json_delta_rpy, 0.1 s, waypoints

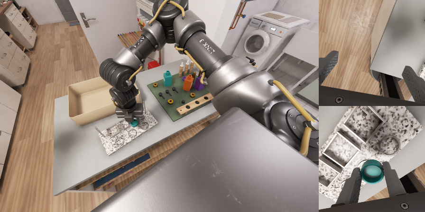R 418 -98 99, 0 0 -100, -54 -84 0, 37. L 523 357 268, 0 0 -100, 0 -100 0, 110. Base. Head -34 53. Camera 112 -42 605, 50 -34 -80, -56 -83 0

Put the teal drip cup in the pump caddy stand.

{"right": {"position": {"x": -11.5, "y": 28.4, "z": -29.9}, "rotation": {"roll": 0.3, "pitch": -0.3, "yaw": 1.4}, "grip": 0.28}, "left": {"position": {"x": -0.6, "y": 0.1, "z": -0.8}}, "head": {"pan": 0.7, "tilt": -0.3}}
